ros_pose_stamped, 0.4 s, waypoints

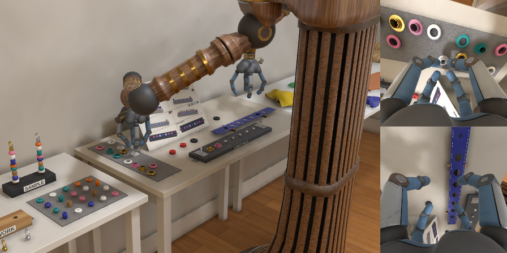R 495 -451 138, 0 0 -100, -62 79 0, 96, tips 0 -58 179, 58 0 178, 0 58 178, -58 0 178. L 635 272 59, 0 0 -100, 63 77 0, 30, tips 0 25 179, 25 0 179, 0 -25 179, -24 0 179. Base. Camera -726 1727 942, 55 -75 -38, -81 -59 1
right_pose: {position: {x: 0.4946, y: -0.4507, z: 0.1384}, orientation: {x: 0.327, y: -0.945, z: -0.001, w: 0.001}}
right_gripper: {position: 0.0963}
right_thumb: {thumb_x: 0.0000, thumb_y: -0.0578, thumb_z: 0.1787}
right_index: {index_x: 0.0581, index_y: 0.0000, index_z: 0.1785}
right_middle: {middle_x: 0.0001, middle_y: 0.0581, middle_z: 0.1785}
right_ring: {ring_x: -0.0581, ring_y: 0.0000, ring_z: 0.1785}
left_pose: {position: {x: 0.6354, y: 0.2717, z: 0.0587}, orientation: {x: -0.336, y: -0.942, z: 0.001, w: 0.001}}
left_gripper: {position: 0.0304}
left_thumb: {thumb_x: 0.0000, thumb_y: 0.0253, thumb_z: 0.1787}
left_index: {index_x: 0.0245, index_y: -0.0002, index_z: 0.1792}
left_middle: {middle_x: 0.0000, middle_y: -0.0248, middle_z: 0.1790}
left_ring: {ring_x: -0.0245, ring_y: 0.0001, ring_z: 0.1792}
base: {forward: 0.0000, left: 0.0000, turn_left: 0.000}

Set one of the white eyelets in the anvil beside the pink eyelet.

right_pose: {position: {x: 0.4943, y: -0.4507, z: 0.1387}, orientation: {x: 0.327, y: -0.945, z: -0.001, w: 0.001}}
right_gripper: {position: 0.0959}
right_thumb: {thumb_x: 0.0000, thumb_y: -0.0574, thumb_z: 0.1788}
right_middle: {middle_x: 0.0000, middle_y: 0.0582, middle_z: 0.1784}
right_ring: {ring_x: -0.0582, ring_y: 0.0000, ring_z: 0.1784}
left_pose: {position: {x: 0.6343, y: 0.2730, z: 0.0304}, orientation: {x: -0.336, y: -0.942, z: 0.001, w: 0.000}}
left_gripper: {position: 0.0308}
left_thumb: {thumb_x: 0.0000, thumb_y: 0.0250, thumb_z: 0.1790}
left_index: {index_x: 0.0253, index_y: -0.0002, index_z: 0.1793}
left_middle: {middle_x: 0.0001, middle_y: -0.0247, middle_z: 0.1790}
left_ring: {ring_x: -0.0248, ring_y: 0.0001, ring_z: 0.1791}
